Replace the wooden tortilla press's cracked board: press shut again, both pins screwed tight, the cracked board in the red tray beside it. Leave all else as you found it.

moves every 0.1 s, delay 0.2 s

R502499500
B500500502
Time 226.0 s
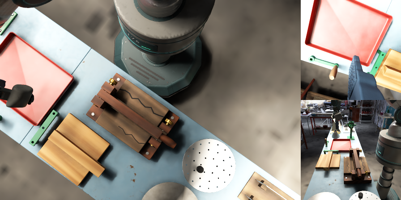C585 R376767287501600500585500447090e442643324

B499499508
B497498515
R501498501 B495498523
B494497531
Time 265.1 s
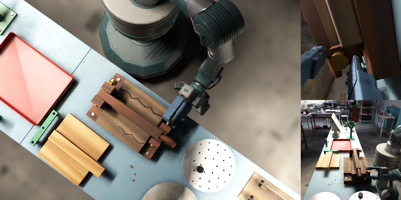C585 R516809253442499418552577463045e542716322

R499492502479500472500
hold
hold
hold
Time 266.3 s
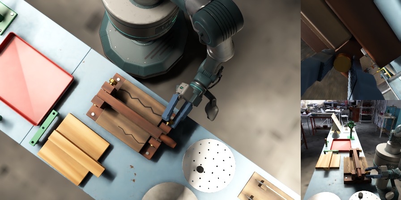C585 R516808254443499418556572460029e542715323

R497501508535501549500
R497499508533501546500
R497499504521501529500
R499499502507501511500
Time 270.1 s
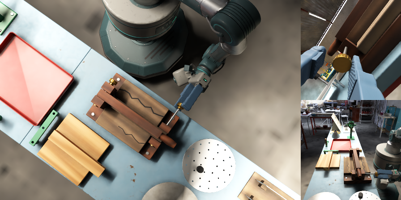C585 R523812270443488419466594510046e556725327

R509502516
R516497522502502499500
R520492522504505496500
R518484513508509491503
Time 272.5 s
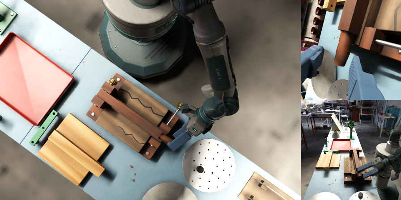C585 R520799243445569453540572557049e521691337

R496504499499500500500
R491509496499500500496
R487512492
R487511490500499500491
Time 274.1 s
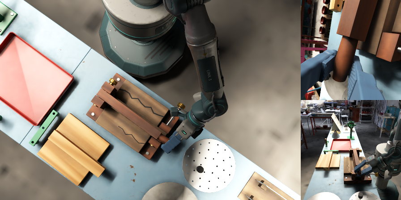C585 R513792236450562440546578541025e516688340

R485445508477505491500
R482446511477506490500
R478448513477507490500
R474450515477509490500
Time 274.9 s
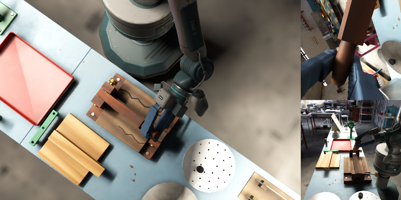C585 R494749245449528419571567478025e501673370

R461467526481513488500
R459470528482514487500
R457475530483514486500
R456479531484514486500
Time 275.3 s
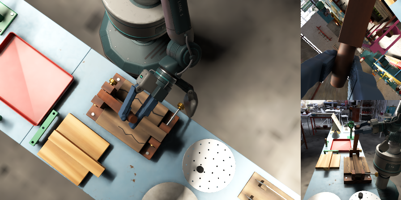C585 R478735256438517423575542449025e495671382

R454484532485515486500
R454487532486515485500
R454492533487515483500
R454497534488515483500
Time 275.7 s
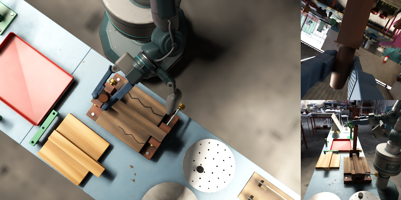C585 R458728268427516434568512428025e492671394

R454502533489515482500
R455507533490515482500
R456511533491514481500
R458516533491514480500
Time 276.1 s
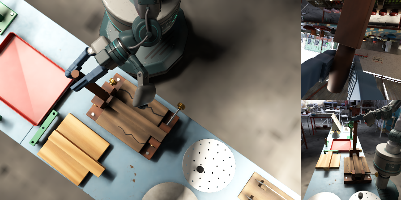C585 R438729282420527447550482415025e493672403

R460520533492514479500
R462524532493513478500
R463528530494512478500
R465532529495511477500
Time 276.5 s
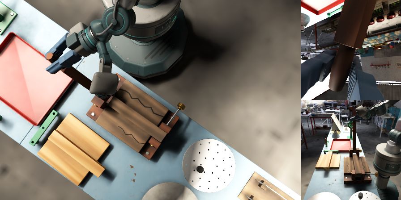C585 R420737296421546458523459412025e498672407

R469535526496510477500
R473535523497510478500
R478534519498508480500
R481532516498507481500
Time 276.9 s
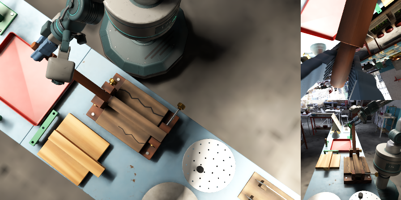C585 R408750306433565465497451413025e500672403

R484533516498506482500
R485534514498505481500
R486539513499505479500
R487544512499505477500
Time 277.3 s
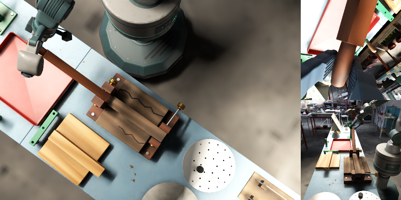C585 R399767313454583469472453416025e492671391

R490549511499504475500
R493551510499503474500
R497552507500502473500
R499551504501502473500
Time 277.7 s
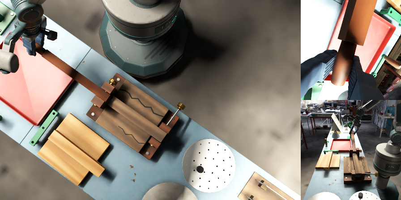C585 R394789318485594470451467419025e472674378

R502545502503500476500
R504537501503499479500
R505526500503499485500
R504518500502499489500
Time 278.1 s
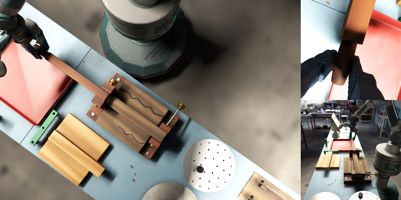C585 R395808319520594473442489419025e447685368

R503512500501499492500
R502509500501499494504
R502505500
hold
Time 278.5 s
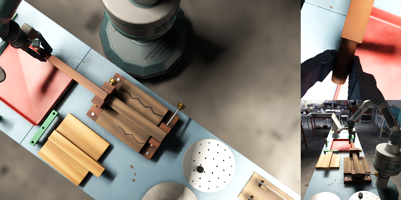C585 R396815318533591476443499418026e438691365

hold
hold
hold
hold
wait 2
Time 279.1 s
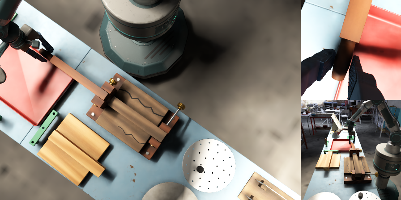C585 R396816318533591476443500418030e437692365

R501499499
hold
R501499499
hold
hold
R501499500500500500520
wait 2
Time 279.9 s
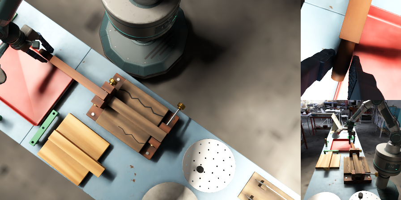C585 R396816318534591476443500418030e437692364

hold
hold
hold
R500497500
R498488498
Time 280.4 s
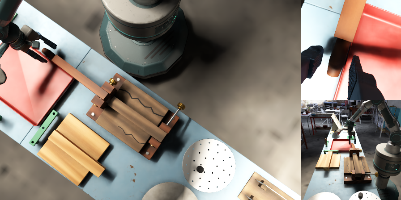C585 R396816318534591476443500418050e437692364

R497477495500500500504
R505465492
R514457488500500500509
R524457484
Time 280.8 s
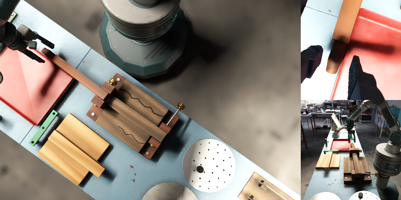C585 R396807316534591476443500418054e441689365

R530461480499500499506
R533464477
R534466476499500498503
R537471474498500497500
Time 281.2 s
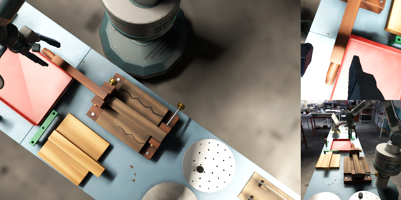C585 R407790307534591476443500418066e454682367

R539477471497500496500
R542485470497500495500
R543491469496500494500
R543495467495500494500
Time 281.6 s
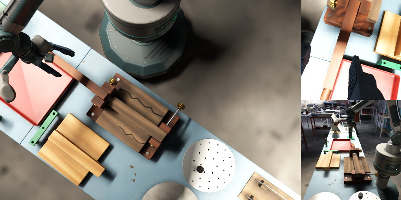C585 R424781295538589474443500418069e464678367

R543497467495500494500
R543498467495500493500
R543498468495500493500
R542499468495500493500
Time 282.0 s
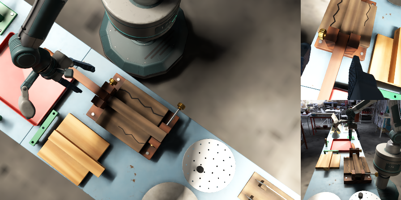C585 R442779281545584469443500418069e468678364

R542501468494500494500
R541508469495500494500
R539516471496501494500
R535524473496501495500
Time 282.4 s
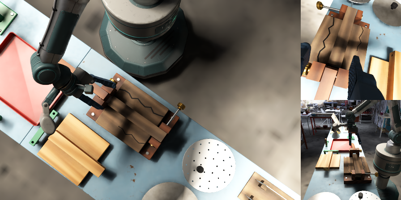C585 R458780269551578464443500418069e470678360

R530528477496500496500
R523525483497500497500
R515519489
R507509496499501499500
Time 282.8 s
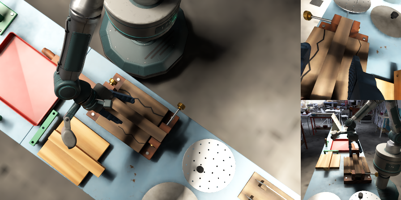C585 R474792257556573461443500418069e471683348

R502502500
hold
hold
hold
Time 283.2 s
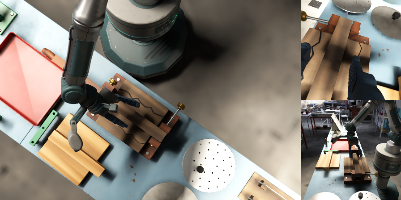C585 R476794256557572460442500419069e471684346

hold
R499499502
hold
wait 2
R506509501500499500497
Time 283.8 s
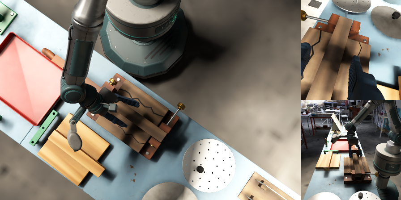C585 R475794256557572460442500419069e470684346

R511519500500499500491
R513523500
R512520501499500500492
R511515504
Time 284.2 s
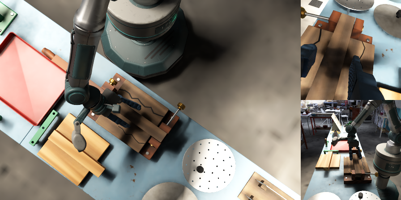C585 R479801255557572461443500418060e470686342

R508511505
R504505504
hold
R501500503500499500468
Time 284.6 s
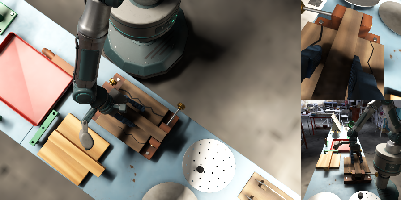C585 R482807256557572460443500418052e470688340

hold
hold
R501499502500500500500
hold
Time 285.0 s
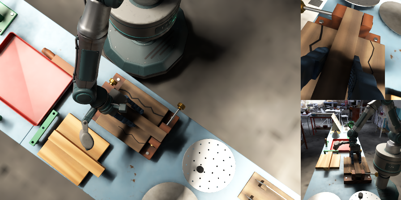C585 R482807256557572460443500418040e470688340

hold
R501487502
R501474502
R501460502
R500454503
R498448503
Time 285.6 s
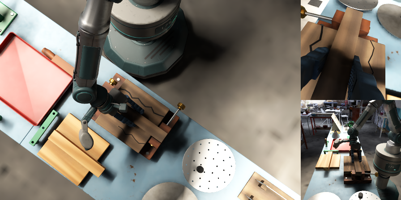C585 R483801256556572460442499418040e472686343

R492444504
R476455509
R459471514
R445484520
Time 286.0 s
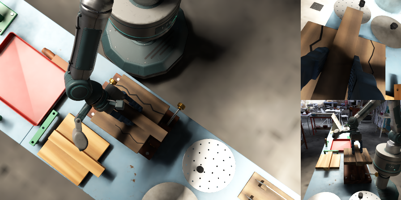C585 R480778257557571459442500419039e476679356

R438489523
R445489518
R449491518
R448491519
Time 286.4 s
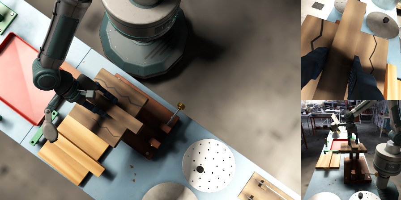C585 R456774265557572460443500418040e468680358

R446493519
R445495519
R445496519
R446496519500501500500
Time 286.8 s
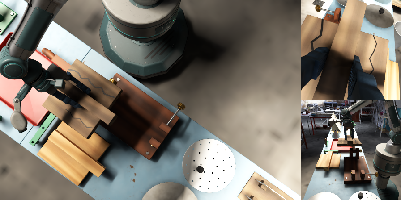C585 R437772272557572460443500418040e461682358

R446497519
R446498518
R446498518
R446497519
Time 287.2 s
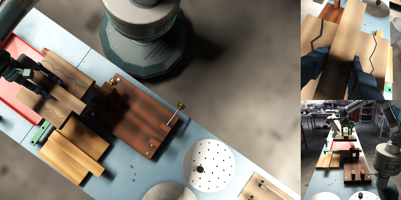C585 R411772280557572460443500418040e446689358

R447498519
R448503518
R450510517
R459525514
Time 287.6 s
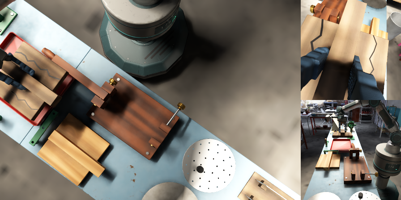C585 R388773287557572460443500418040e432699358

R470538511
R483547506
R491548504
R496539502
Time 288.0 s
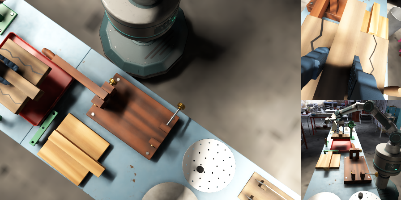C585 R374788292557572460443499418040e420711357

R497526502
R499511501
hold
R501497501
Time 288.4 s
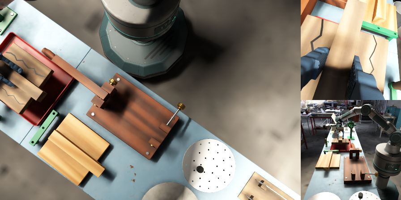C585 R373802292557572460443499418040e416717356

hold
hold
hold
R502496500
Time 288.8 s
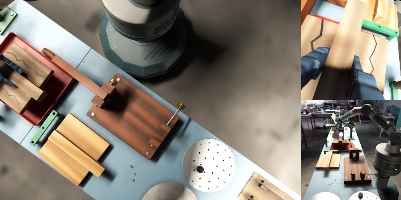C585 R373802292557572460443499418040e416717356

R502496499
hold
R502496500501500499500
hold
R501497501
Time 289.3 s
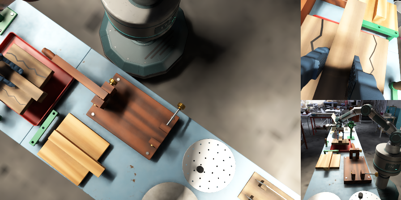C585 R373802292557572460443500418040e416717355

R500500502501500502500
R500507502503501504500
R500512502505501506500
R499516503507500508500
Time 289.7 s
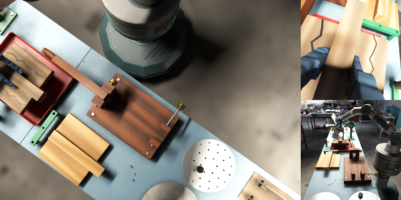C585 R373804292555574461442499418040e416716355

R499515503506500508500
R500512503504500505500
R501508502503500502500
R500506501
